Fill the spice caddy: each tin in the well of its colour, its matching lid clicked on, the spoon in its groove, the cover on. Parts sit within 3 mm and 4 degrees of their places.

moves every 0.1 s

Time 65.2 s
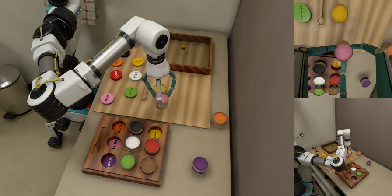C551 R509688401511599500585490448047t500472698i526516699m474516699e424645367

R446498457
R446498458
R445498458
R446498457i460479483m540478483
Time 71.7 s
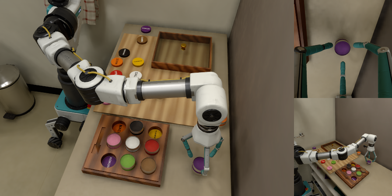C551 R545699343507600494585491448067t500460700i535520700m465520700e455645383

hold
hold
R498505502
R498511501
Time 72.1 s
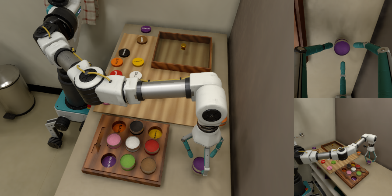C551 R546699343508599494585490448067t500460700i535520700m465520700e455645383

R498517501
R499517501t500503500i497498500m503499500
R499513502t500506500i495497500m505498500
R498509502
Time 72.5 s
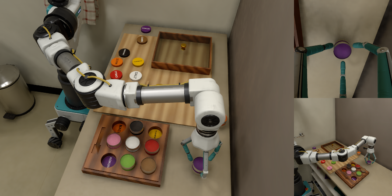C551 R546705343508599494585490448061t500463700i532519700m468519700e454648382

Rt500506500i495497500m505497500
Rt500505500i495497500m505497500
Rt500507498i492495498m508495498
R499497502t500518495i478487493m521488493
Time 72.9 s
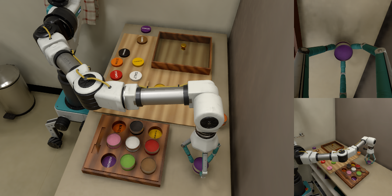C551 R545707343508599494585490448050t500469699i527516700m473516699e453649381

R498488502t500524493i470482489m529483490
R496477502t500522494i472483490m526485491e505489506
R487465503t500520494i473483490
R476459503t500519495i475484492m523486493
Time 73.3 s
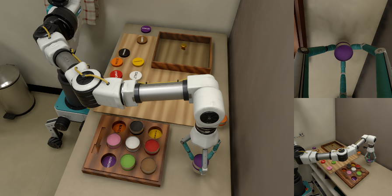C551 R543699343508599494585490448047t500471699i527516699m474515699e453646381

R460461504t500518495i476484492
R447467504t500519495i474483491m524486492
R437478505e438502470
R434485505500500500500m525486492
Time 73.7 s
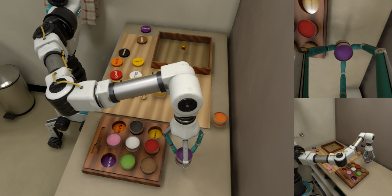C551 R526689344509599493585489448047t500471699i527516699m474515699e436644372

R432492506500500500500
R432495506
R431497506
R432497506
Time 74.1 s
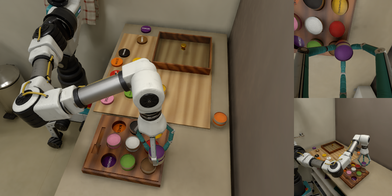C551 R506688345509599492585488448047t500471699i527516699m474516699e413648364

R432499506
R433499505
R433499505500500500500
R435500505
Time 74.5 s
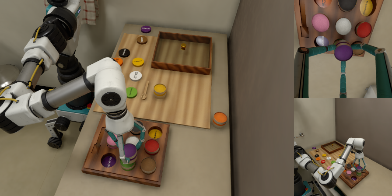C551 R480688346510599492585488448047t500471699i527516699m474516699e392654362

R440502505
R449506505e458516506
R467513504e470513505
R483519502e482511503
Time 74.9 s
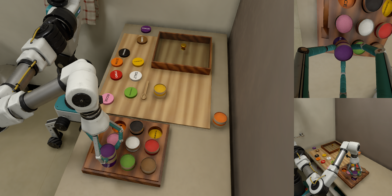C551 R464692347510599492585488448047t500471699i527516699m474516699e376660365

R495516501
hold
hold
hold
Ri475482491
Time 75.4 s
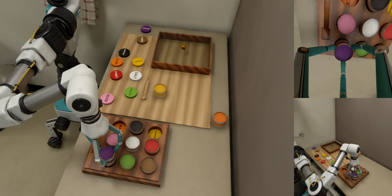C551 R463695347509599493585488448047t500471699i527516699m474516699e373661365

hold
R499500502501500500500
R499503502
R499506502501500501500
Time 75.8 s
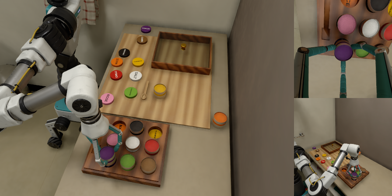C551 R463696347509599493585489448047t500471699i527516699m475516699e373661365

R499508502
R499509501
R499510501
R499511501
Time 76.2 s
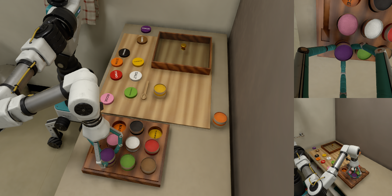C551 R463699347508599494585490448047t500471699i527516699m475516699e372661365

R499512502
R499509501
R499505501t500514497i480487494m518489495
Rt500505499i493496498m506496498
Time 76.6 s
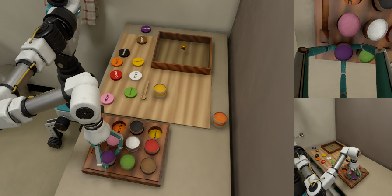C551 R463703347508599494585490448048t500471699i527516699m475516699e371662366

Rt500499500i501500500m499500500
Rt500499500i501500500m499501500
Rt500498500i501500500m499501500
Rt500498500i502501500m499501500
Rt500494500i505502500m495503500
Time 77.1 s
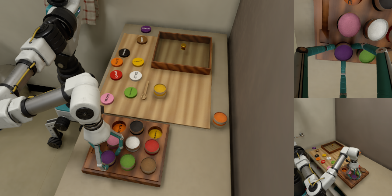C551 R463704347508599494585490448054t500467699i530517699m472517699e371662366

Rm495502500
Ri503501500
hold
hold
Rt500499501
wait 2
R500484503t500498500i501501500m498501501
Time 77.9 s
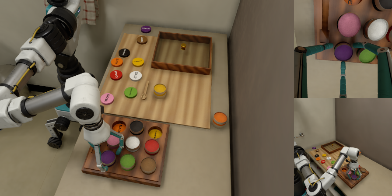C551 R463703347508599494585490448063t500462700i533519699m467519699e371662366

R503471507500501500500
R513467522501502500500t500499500
R523474539501503501500
R531483553501504501500
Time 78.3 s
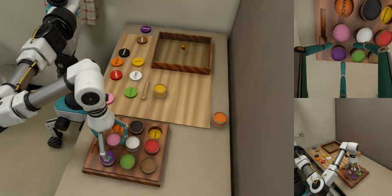C551 R468694356508600494584491446066t500460700i534520699m466520700e377659364

R534490559501505502500
R535494561501505502500
R536497561502506502500
R536498561502506501500
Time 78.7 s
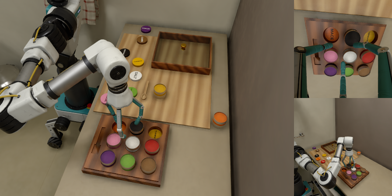C551 R480692376505600495580493441066t500460700i534520699m466520700e391654362

R535499561502506501500e546484500
R535499561502506501500e548481503
R535499561502506502500
R535499561502506502500
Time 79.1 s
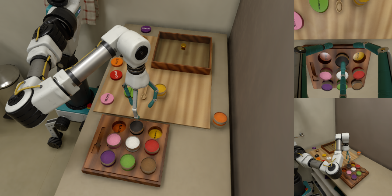C551 R492693397502600496576496435066t500460700i534520699m466520700e408648363

R535499561502506501500
R534499560502506501500
R533500558502505501500
R531502554502504501500e546488518
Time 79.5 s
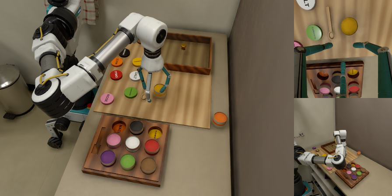C551 R504693417500600498571499430066t500460700i534520699m466520700e428643369

R528504548502503500500
R520508537501503500500
R514511526
R507510514
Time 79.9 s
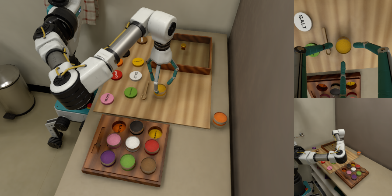C551 R511696429499600499569500427066t500460700i534520699m466520700e440640374

hold
hold
hold
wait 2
R499504501
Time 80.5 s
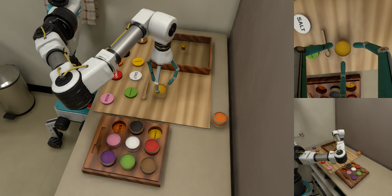C551 R512697430500600499569500428066t500460700i534520699m466520700e441641375

R499511500
R499516500
R499516501t500503500i498499500m503498500
R499513501t500505500i496498500m505497500
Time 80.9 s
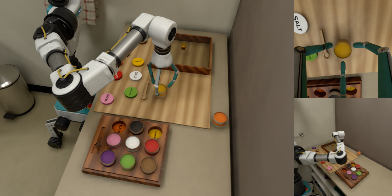C551 R512702430500600499569500428065t500461700i534519699m466520700e441643374

R499509501t500505500i496498500
Rt500505500i496498500m505497500
Rt500505500i496498500m504497500
Ri496498500
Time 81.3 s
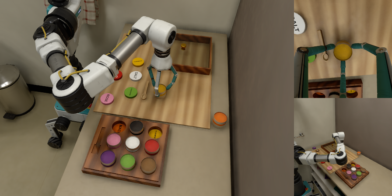C551 R512705430499600499569500428052t500468700i529517700m472516700e441644374

R499497501t500512497i486492497m515491496
R499489500t500523493i472483490m529483489
R499479497500502500500t500527491i467480487m534480486
R498469486500506500500t500522494i472483490m529483489
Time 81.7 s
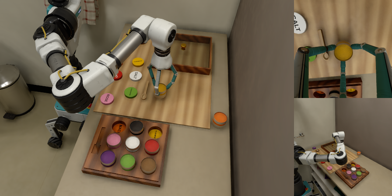C551 R512702429500600500569500427047t500471698i527516699m474515699e440643374

R496466472500511500500t500518495i474485491m526485491e483490494
R494471455500516499500t500517496i476486492m524486492
R492479444499519499500t500516496i477486493m523486492
R491488438499522500500
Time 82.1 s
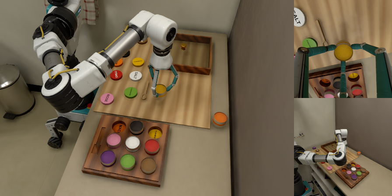C551 R510692416500600500556500417047t500471699i527516699m474515699e433641371

R492493437499523500500i477487493m523487492
R492497437499523500500
R492499438499522500500i476486492m524486492e475508491
R492501442499520500500e479507493
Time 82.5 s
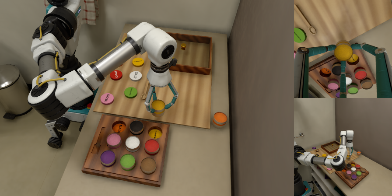C551 R508691394500600499532500405047t500471698i527516699m474515699e424644367

R493502449499516500500e484505495
R494506461499512500500
R496510472499509500500
R497508484
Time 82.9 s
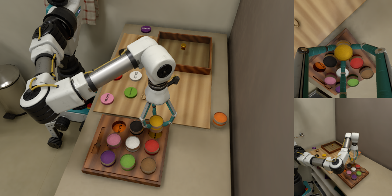C551 R506694378500600499515499401047t500471698i527516699m474515699e419646366

R498504494
hold
R499498502499500499500
hold
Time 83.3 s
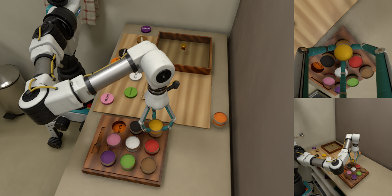C551 R506695376500600499513499401047t500471698i527516699m474515699e418646365

hold
R499501503499500500500
R499503504
R499506504499500500500
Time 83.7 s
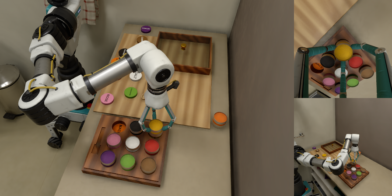C551 R506696377500600498513498401047t500471698i527516699m474515699e418647365

R499508502499500500500i475487492m525487492
R499510501
R499511501
R499511501
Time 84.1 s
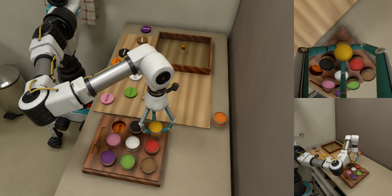C551 R506699377500600497513497401047t500471698i527516699m474515699e417648365

R499511502
R499509502
R500506502t500512498i482490495m518490495
Rt500504500i494497499m506497499
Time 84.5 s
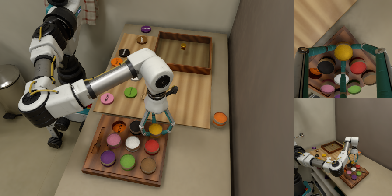C551 R506703377500600497513497401047t500471698i527516699m474515699e417649365

Rt500499500i501500500m499500500
Rt500499500i501501500m499501500
Rt500498500i501501500m499501500
Rt500498500i502501500m499501500
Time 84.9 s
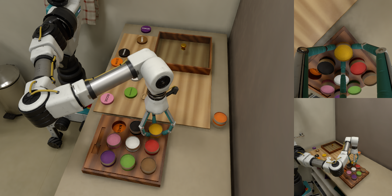C551 R506704377500600497513497401052t500469699i529518700m472517700e417649365

Rt500494500i504502500m495503500
Rt500494500i504502500
hold
Ri501500500m498500500
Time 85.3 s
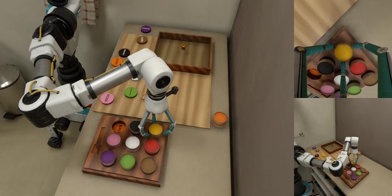C551 R506704377500600497513497401063t500463699i533519699m467519700e417649365

hold
Rt500499501
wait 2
R499483501500498500500t500499500i501501500m499501500
R502470502500496500500
R520468506499490500500e522486507
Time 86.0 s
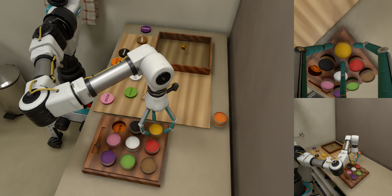C551 R507698377500600497516497401066t500461700i534520699m466520700e417648365

R538479511499484500500t500499500i501500500
R552490514498479500500
R554495515498477499500
R551497515498476499500
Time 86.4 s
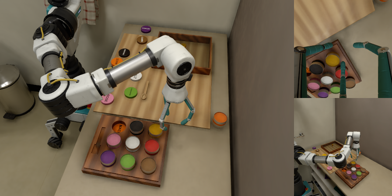C551 R524694381501600496539496408066t500460700i534520699m466520700e432643370

R548498514498476498500
R547499513498476498500e539495521
R546499512498476498500
R546499513498476498500
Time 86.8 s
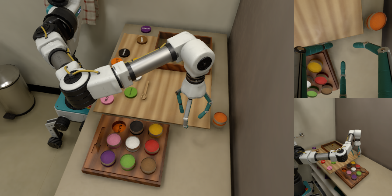C551 R540694385504600495564494423066t500460700i534520699m466520700e446641377

R547499513499476498500
R549500513499476498500
R549500513499477498500
R549502514498478498500
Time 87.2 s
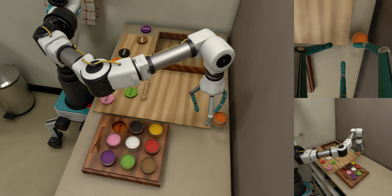C551 R558695389507600496583492444066t500460700i534520699m466520700e460641388

R547503513498480498500e543500544
R538508511499484498500e534503538
R527511508499488498500e525505529
R514509504
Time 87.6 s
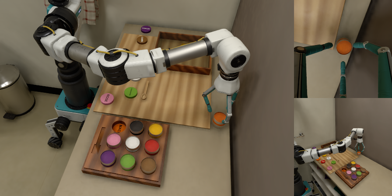C551 R571698393509600496591491460066t500460700i534520699m466520700e472641401

R505504502
hold
hold
hold
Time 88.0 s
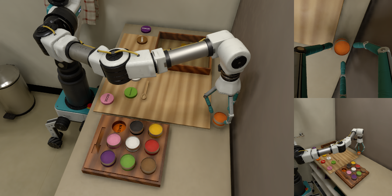C551 R572699393510599496592490462066t500460700i534520699m466520700e473642402

hold
hold
R497498502
hold
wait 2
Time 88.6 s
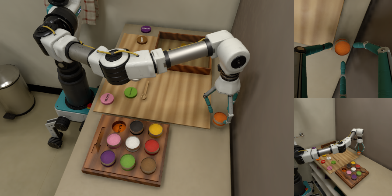C551 R571699393510599496592490462066t500460700i534520699m466520700e473642401

hold
R499505501
R500512501
R500517501
R499517501t500503500i498499500m503498500
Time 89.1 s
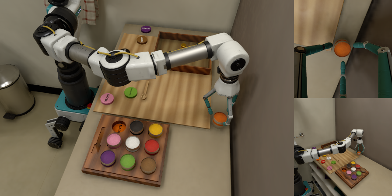C551 R572702393509599496592490461066t500460700i534520699m466520700e473644401

R498513501t500505500i496498500m505497500
R498509501t500505500
R499505501500499500500t500506500i496498500m505497500
Rt500506500i496497500m504498500
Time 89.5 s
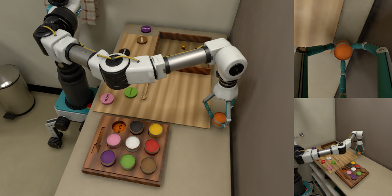C551 R572707392510599496592490462056t500466700i530518699m471517700e472646400

R499499502i496497500m503498500
R498497502t500507498i491495498m510494497
R498489502t500521493i474485491m527484490
R496478501t500531489i462478484m539477483
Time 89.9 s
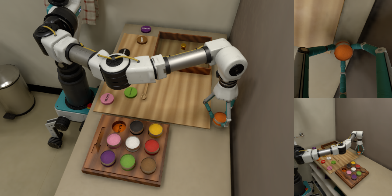C551 R572706393509599496592490462048t500470699i528516699m474515699e472646400

R488466501500499500500t500526492i466480487m534480487
R477460500500497500500t500524493m533480487e486483487
R462461498500496500500t500523494i468481489m532481488e470485471
R448467496500494500500t500522494i469482489m531481489e458489460
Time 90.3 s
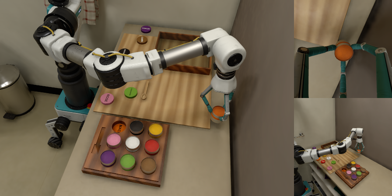C551 R566694392510599496593489465047t500472698i527516699m475515699e467640395

R439477495500494500500m531482489e449497455
R435485495500493500500t500521494i470483489m530482489e447501457
R434491496500493500500
R433495496501492501500t500520494
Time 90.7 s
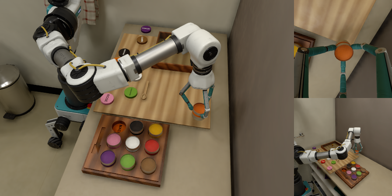C551 R545688390511599496595488472047t500472698i527516699m474515699e448640379

R433497496501492501500t500521494i469482489m531482488
R433498495501492501500
R434498495500492500500t500523493i467481487m533481487
R434498495500492500500e443512480
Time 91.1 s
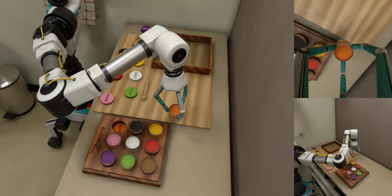C551 R522688388512599498598488481047t500472698i527516699m474515699e428644369

R434498496500492501500e441511483
R434498496500492501500m534481487
R434498496500492501500t500524493i466481487
R434499495500492501500m535481486
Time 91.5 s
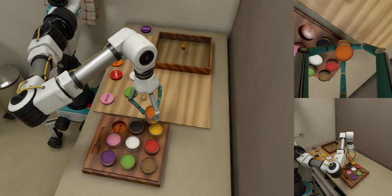C551 R499688386512599498599488491047t500472698i527516699m475515699e408648363

R435499495501493501500
R437501496501493501500
R443503496500494501500t500523494m534481487
R451506497500495501500i467482488
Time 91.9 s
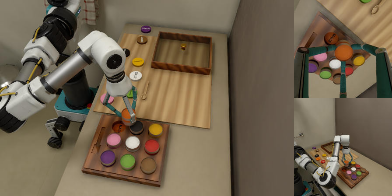C551 R478689384512599500599488499047t500472698i527516699m475515699e388655363

R468513499
R484519500500498500500t500522494i468482488m532482488
R496516501
R499508501500499500500t500521494i469483489
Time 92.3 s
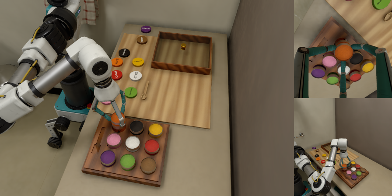C551 R470694383512599500599488502047t500472698i527516699m475515699e379658364

Ri468483488
hold
Rt500522494i467482488m534482487
hold
Rt500523494i466481487
R500498501
R501498501t500522494i467482488
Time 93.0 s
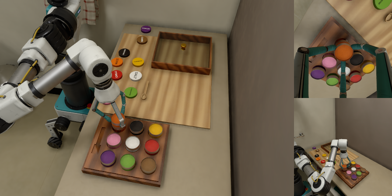C551 R470695383512599500599488503047t500472698i527516699m475515699e379658364

Ri468483488m533483488
hold
hold
hold
R498501501
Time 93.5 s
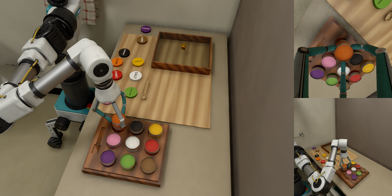C551 R470695383512599500599488503047t500472698i527517699m475516699e379658364

R496503501
R496506501
R497508501t500521495i467483488
R499510501
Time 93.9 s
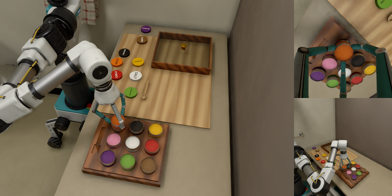C551 R469698383512599500599488503047t500472698i527517699m475516699e378659364

R499511501
R499511501t500520495i468484489m532484489
R499512502t500519495i469484489m531484489
R500509502i470485490m530485490
